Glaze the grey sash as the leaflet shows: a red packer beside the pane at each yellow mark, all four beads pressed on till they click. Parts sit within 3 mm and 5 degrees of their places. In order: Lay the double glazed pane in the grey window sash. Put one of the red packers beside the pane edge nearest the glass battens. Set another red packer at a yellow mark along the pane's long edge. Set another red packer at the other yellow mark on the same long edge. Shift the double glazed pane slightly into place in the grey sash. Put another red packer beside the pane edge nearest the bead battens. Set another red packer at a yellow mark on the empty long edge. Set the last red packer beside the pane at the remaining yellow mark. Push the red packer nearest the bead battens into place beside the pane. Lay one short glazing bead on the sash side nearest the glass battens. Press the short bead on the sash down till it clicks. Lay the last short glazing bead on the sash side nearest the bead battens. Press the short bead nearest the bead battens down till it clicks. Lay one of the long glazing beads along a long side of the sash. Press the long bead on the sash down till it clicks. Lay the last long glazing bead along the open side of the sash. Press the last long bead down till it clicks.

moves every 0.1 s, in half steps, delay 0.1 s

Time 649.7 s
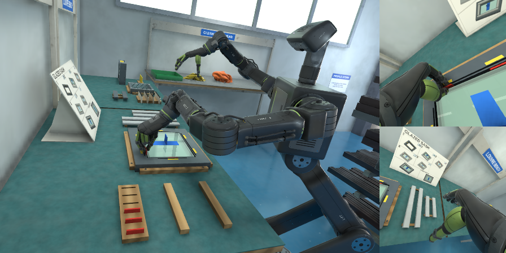C519 R499538568483598502402483510096t515488623i521606624m504606625r487607622l472604602e584528609 L468599462496600499591504542000t515462624i525448625m506447625r490457556l478458551e524555402

Lt500502500i500498500m500498500
Lt500504500i500497500m500496500
L500496498t500506500i501491500m500492500r500501501l500500501
L500490498i500491500m500493500r500502504l500501503
L502484498t500502500i499494500l501503504
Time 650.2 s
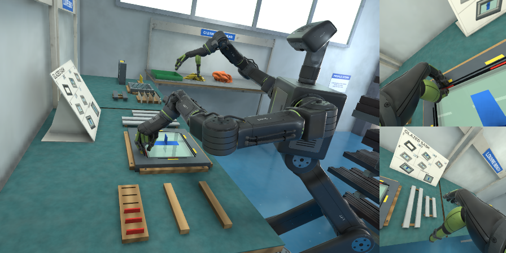C519 R499538568483598502402483510096t515488623i521606624m504606625r487607622l472604602e584528609 L468599462496600499591504542009t515467624i525444626m506442625r490457556l478458551e524555401

L502480498r500501506l500501504
L504472501r500501505l500500502
L510460510500502502500r500501504l501500502
L516448521499504506500r500500502l501500502
L524436533496508509500r500500502
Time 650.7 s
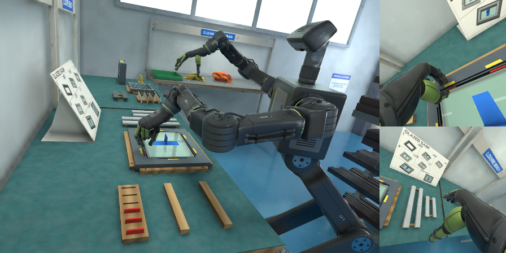C519 R499538568483599502402483510096t515488623i521606624m504606625r487607622l472604602e584528609 L469591463494600499591506541016t515469624i524438626m506437625r490460564l479461556e523551403

L533434543494508511500l500500502e489466528
L543448555496508511500e488472541
Re500500500 L547474562496508509500e489478547
L547510562497508507500l500500501e489480547
L543540555495506507500e493504550
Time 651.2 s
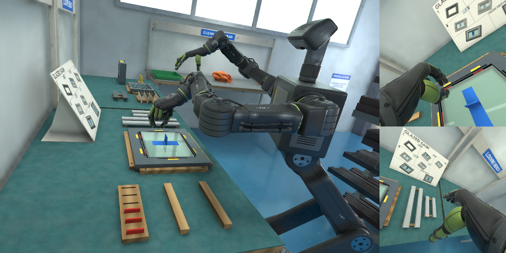C519 R499538568483599502402483510096t515488623i521606624m504606625r487607622l472604602e584529609 L479580478484599496593516533016t515469624i524438626m506437625r490460566l478461559e520544413

L535544543496506509500e496518544
L525546529499506508500e499524528
L514546513e501528516
L506542501e501520504
L501536496e502516500
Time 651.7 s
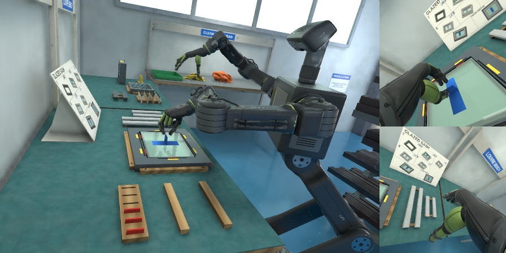C519 R499538568483598502402483510096t515488623i521606624m504606625r487607622l472604602e584528609 L486593487478597494593523529016t515469624i524438626m506437625r490460566l478461559e520550420

L501526496e502514500
L502514498e502510502
Le501508504
L500496498500500500500
hold
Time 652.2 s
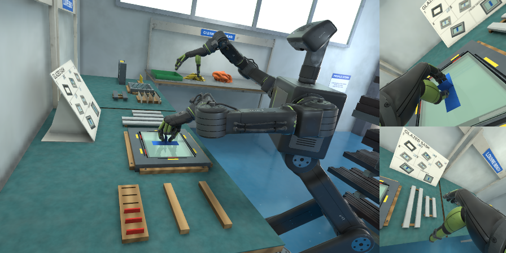C519 R499538568483598502402483510096t515488623i521606624m504606625r487607622l472604602e584528609 L486598487478597494593523529016t515469624i524438626m506437625r490460566l478461559e520552420

Lt500496500i500506500m500505500
hold
L502498498t500496501i500506500m500505500
Lt500496501i500506500m500506500
Lt500495500i500506500m500505500
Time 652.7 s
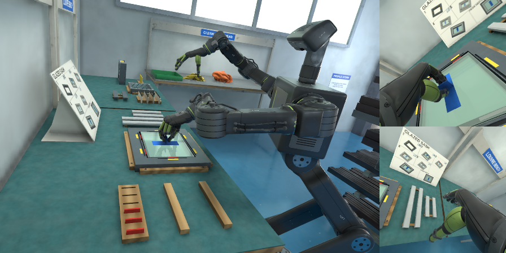C519 R499538568483599502402483510096t515488623i521606624m504606625r487607622l472604602e584528609 L486598487478597494593523529005t515464625i524445626m506444626r490460566l478461559e520552420

Lt500493499i499502499m500506499
Lt501492497i498506497m500504497
L503498494500498500500t503477490i496514494m499510494r500500498l501500498
L503498493t506462479i495520490m498516490r500500497
L499498494t507457473i494521488m498517489r500500497l501500497
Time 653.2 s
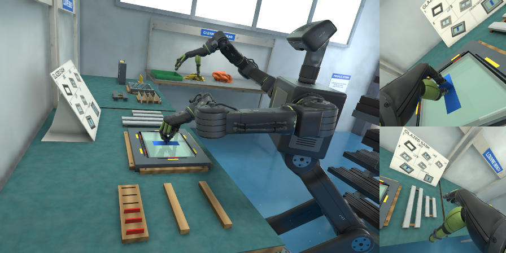C519 R499538568483599502402483510096t515488623i521606624m504606625r487607622l472604602e584528609 L486598486479598494593522530000t515462625i523449626m506448624r490460565l479461558e520552420

L497498495t507457474i494521489m498518490r500500497
L495496495m498518489r500500497l500500498
Lt506459475i493522489r500500497l500500498
hold
Lr500499497l500499498
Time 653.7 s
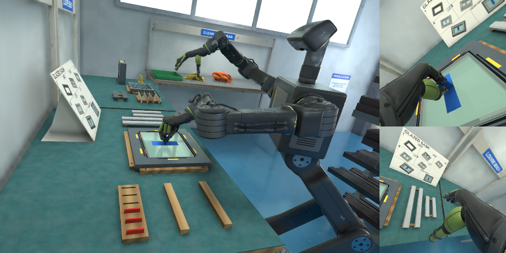C519 R499538568483598502402483510096t515488623i521606624m504606625r487607622l472604602e584528609 L485598486479597493593522530000t515460624i524448626m506448625r490460560l479460555e520552419

hold
Ll500499498
Lt503471486i496515493m499513493
L501498496t501493498i499504499m500503499r500500501l500500501
L500498498t500501500i499498500m499498500
Lt499503500i498496500m498496500
L500494498t499505500i498492500m499494500r500500501l500501501
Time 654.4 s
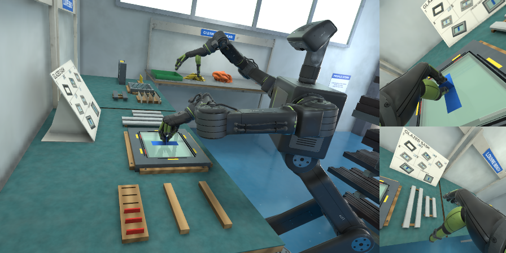C519 R499538568483598502402483510096t515488623i521606624m504606625r487607622l472604602e584528609 L485598486478597493593523530001t516463625i525447626m506446625r490459559l478459553e520552419

L502484498500500500500t499507499i499490498m500492500r500501504l500500502
L502472498i499488499l500500503
L502464498t500502500i500496499r500500504l500500503
L502460498r500499503
L502460498r500500502l500500502
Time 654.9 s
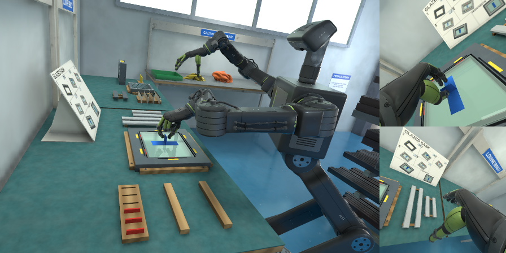C519 R499538568483599502402483510096t515488623i521606624m504606625r487607622l472604602e584528609 L485592486478597493593523530017t515469624i524436625m506438625r490460563l478460557e520549419

L500460492500502500500t500499500i500501500r500500502e498472489
L497458471500512500500l501501502
L497462449498522498500
L496470436498528498500
L493482428501532496500
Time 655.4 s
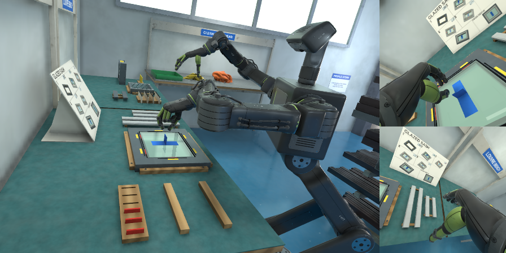C519 R499538568483598501402483510096t515488623i521606624m504606625r487607622l472604602e584529608 L484581478479598495596522519015t515469624i524438625m506438625r490460566l479461559e522543405

L493490417501534496500e542490386
L493496409498536498500
L493496407498536498500
L493498405499536496500
L492498403501536496500
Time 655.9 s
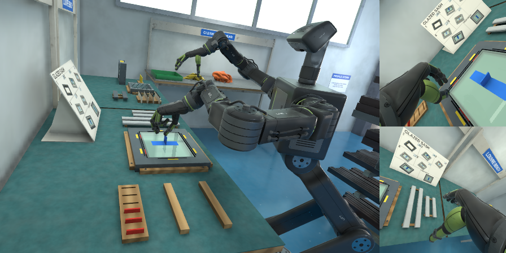C519 R499538568483598502402483510096t515488623i521606624m504606625r487607622l472604602e584529609 L481580455481598500597519486015t515469624i524438625m506438625r490460566l479461560e538542374

L490498402500536498500e585496416
L490498402498536498500e577492435
L491498405499536496500e571494446
L491500405499536496500
L489498406498536498500
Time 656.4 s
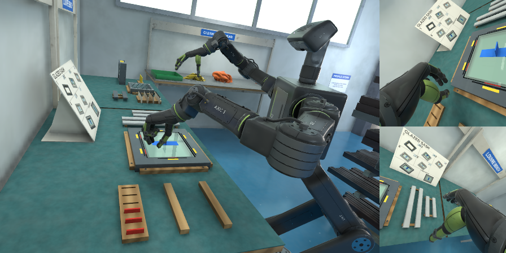C519 R499538568483598502402483510096t515488623i521606624m504606625r487607622l472604602e584528609 L479580432485599505589515457015t515469624i524438625m506438625r490460566l479461560e556541359

L491498407498536498500
L491500407498538498500
L492504411498538498500
L493514415498538498500
L494526422498536498500
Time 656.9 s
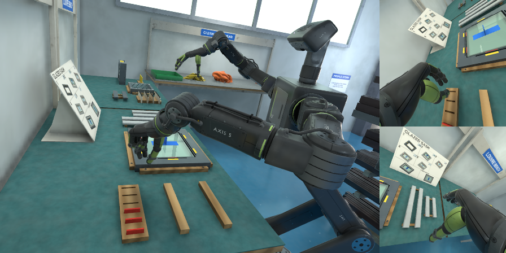C519 R499538568483598502402483510096t515488623i521606624m504606625r487607622l472604602e584528609 L476581403490599508567512427015t515469624i524438625m506438625r490460566l479461560e564543354

L493538429498536498500
L494552436496538497500
L496560444496536497500
L497562451498532498500e456516528
L499554461498526498500
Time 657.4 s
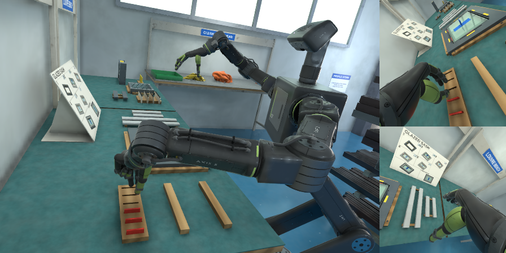C519 R499538568483598502402483510096t515488623i521606624m504606625r487607622l472604602e584528609 L474595385496600509539510408015t515469624i524438625m506438625r490460566l479461560e555548360

L500536480498514500500
L501524496
L502514500
L502508500
L502504500
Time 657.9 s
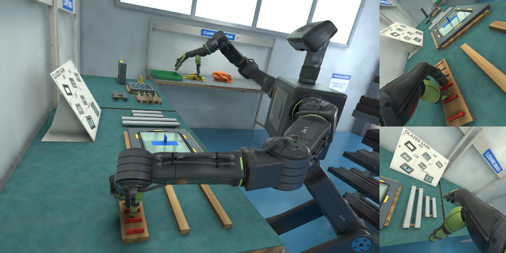C519 R499538568483598502402483510096t515488623i521606624m504606625r487607622l472604602e584528609 L473603381498600509530509405015t515469624i524438625m506438625r490460566l479461560e552550362

hold
hold
Lt500496500i500504500m500504500
hold
Lt500495500i500505500m500504500
Lt500496500i500505500m500504500
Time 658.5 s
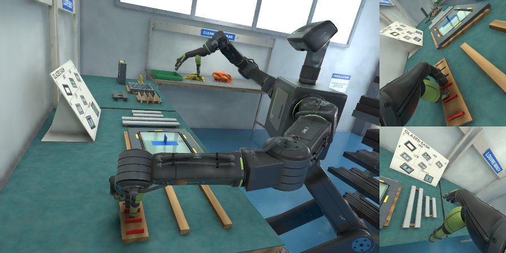C519 R499538568483599502402483510096t515488623i521606624m504606625r487607622l472604602e584528609 L473604381498600509531509405010t515466624i524441625m506441625r490460566l479461560e552550362

Lt500496500i500505500m500504500
Lt500496500i500505500m500504500
Lt500496500i499500500m500499500
Lt500497499i499502499m500501500
Lt500493497i499504498m500503498r500500498l500500498
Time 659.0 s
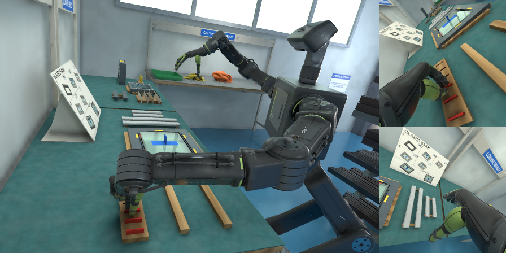C519 R499538568483599502402483510096t515488623i521606624m504606625r487607622l472604602e584528609 L473604382498600509530509405002t515462625i524445626m506444625r490460566l479461560e552550362

Lt501492497i499506498m500505498r500500497
L502500500i499506498l501500497
L502494500r500500497
L502488500r500500497l501499498
L502482500l500500498
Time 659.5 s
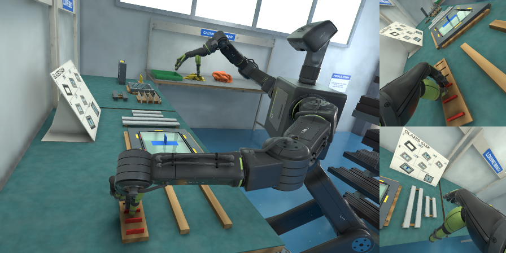C519 R499538568483599502402483510096t515488623i521606624m504606625r487607622l472604602e584528609 L473603382498600509530509405000t515461624i524446626m506446625r491460562l479461556e552550362

L503474505r499500497l500500498
L502458523
L502442543r500499497l500499498
L502434564
L501434582
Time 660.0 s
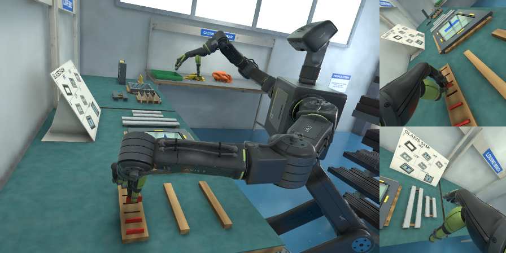C519 R499538568483599502402483510096t515488623i521606624m504606625r487607622l472604602e584528609 L473593388498600509531509405000t515461624i524446625m507446625r490460558l479460553e553546361

L503452594r499499499l500499498e493480503
L503470602
L503484606
L505494607r500499499
L505498607500500502500
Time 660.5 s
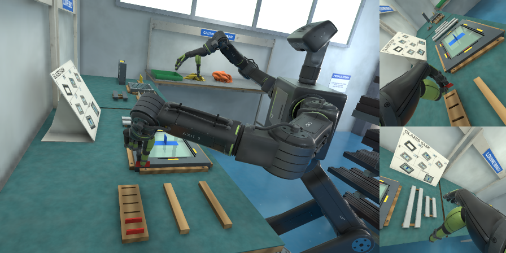C519 R499538568483599502402483510096t515488623i521606624m504606625r487607622l472604602e584528609 L474584415498600508531508405000t515461624i524446625m507446625r490458557l478459551e549544364

L503498606e471494525
L504498609
L505498607
L505500607
L503498606
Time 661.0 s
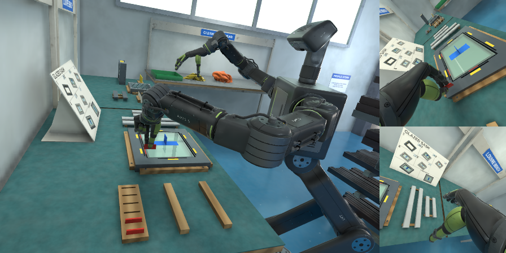C519 R499538568483598502402483510096t515488623i521606624m504606625r487607622l472604602e584528609 L474584445497600508530508405000t515461624i524446625m507445625r490458556l478459551e539543373

L503496606502500502500e458492553
L503496606e459486557
L505496605
L505498605
L503498604
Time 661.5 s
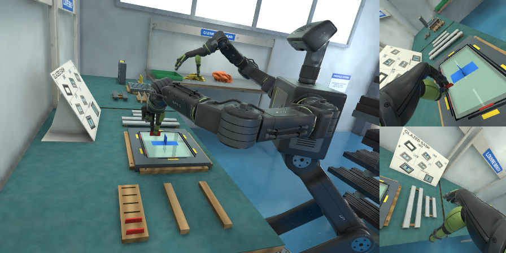C519 R499538568483599502402483510096t515488623i521606624m504606625r487607622l472604602e584528609 L475584475497600508530508405000t515461624i524446625m507445625r490458556l478459551e528541390

L503498604e467492581
L503502604e470490586
L503512602500498502500e476500587
L503528594e483510582
L503542580e488516575
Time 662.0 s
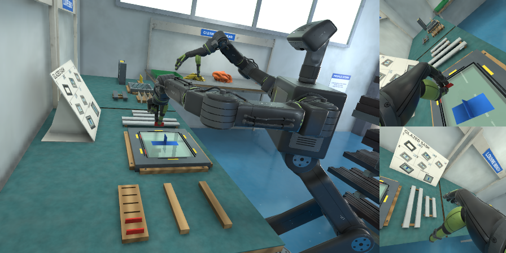C519 R499538568483599502402483510096t515488623i521606624m504606625r487607622l472604602e584528609 L475586504496600507531508405000t515461624i524446625m507445625r490458556l478459551e520541414

L502538553502500502500e494520552
L503530527
L502512509
hold
hold
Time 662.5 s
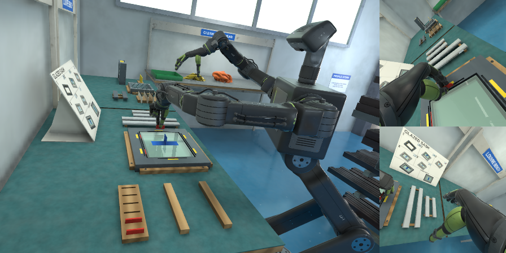C519 R499538568483598502402483510096t515488623i521606624m504606625r487607622l472604602e584528609 L476594515496600508531509405000t515461624i524446625m507445625r490458556l478459551e520544421

hold
L500500498500500502500
L500502498497496506500i499504499r500499500
L502504500496494509500
L504506501497496507500
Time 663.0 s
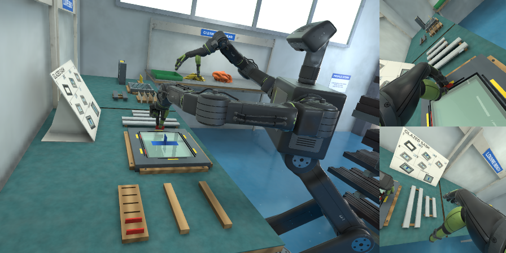C519 R499538568483599502402483510096t515488623i521606624m504606625r487607622l472604602e584528609 L475595515492599506533508406000t515461624i524446626m507445625r490457556l478459551e519543421

L504508501497500506500
L504510499
L503510496
L499508496502500498500
L497508495503498493500
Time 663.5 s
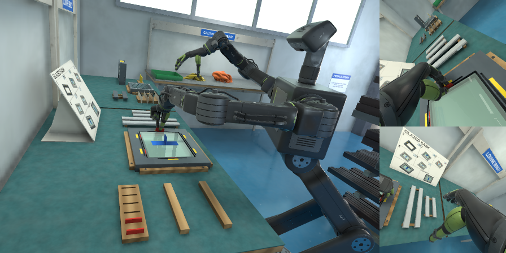C519 R499538568483599502402483510096t515488623i521606624m504606625r487607622l472604602e584528609 L475598515490599505533508406000t515461624i524446626m507445625r490457556l478459551e519544421

L498506498504500489500
L500502498
L500498498500500498500
hold
L502498498
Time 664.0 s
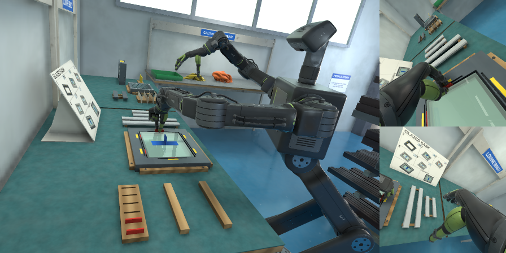C519 R499538568483599502402483510096t515488623i521606624m504606625r487607622l472604602e584528609 L475599515495600506533508406000t515461624i524446626m507445625r490457556l478459551e520546422

hold
hold
L503498496
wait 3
L502500498t501496499i500502499m500502499
Lt500501500i500499500m500499500
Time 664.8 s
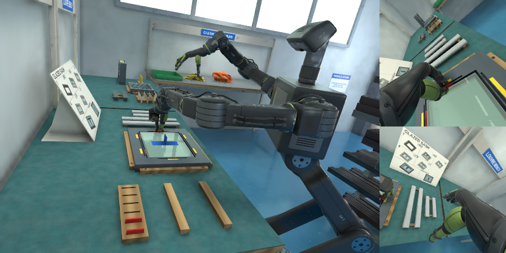C519 R499538568483599502402483510096t515488623i521606624m504606625r487607622l472604602e584528609 L475599515495600506533508406000t515461624i524446626m507445625r490457556l478459551e520546422

Lt500502500i500497500m500497500
L500496498t500504500i500496500m500496500
L500492498t500507500i500492500m500494500r500501502l500501501
L502486498t500505500i500494500m500496500r500503504l500501503
L503480496r500502506l501502506
